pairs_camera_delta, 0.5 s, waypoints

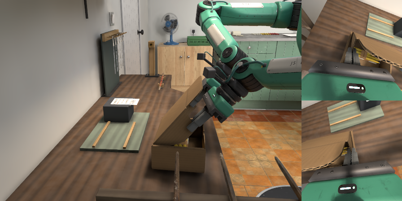R 153 9 921, -61 71 33, 19 -28 94, 2. L 117 73 725, -68 67 30, 1 -39 92, 2. Base. Camera 464, -2 -94 -34

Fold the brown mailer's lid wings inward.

R: position x=+14 y=+33 z=+12 rotation rx=+3.0 ry=-5.7 rz=+12.6 grip=+1 | L: position x=+18 y=+36 z=+8 rotation rx=+1.1 ry=-5.2 rz=+18.0 grip=+1 | base forward=+0 left=+0 turn_left=+0.0
